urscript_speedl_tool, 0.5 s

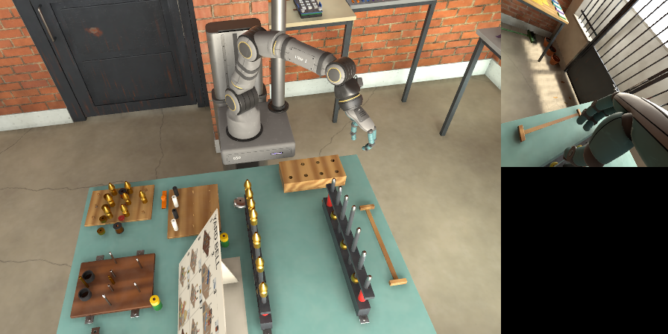R 279 768 804, -3 100 2, 59 3 -81, 33, tips 12 16 105, 20 62 105, 5 62 105. Base. Camera 1070, -4 73 68, 100 5 0

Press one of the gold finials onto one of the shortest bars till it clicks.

speedl(in_tool([-0.124, -0.087, -0.006, -0.01, -0.02, 0.19]), a=5)
rq_move(150)
set_thumb([0.000, 0.000, 0.000])
set_index([0.000, 0.000, 0.000])
set_middle([0.000, 0.000, 0.000])
set_base([0.000, 0.000, 0.000])
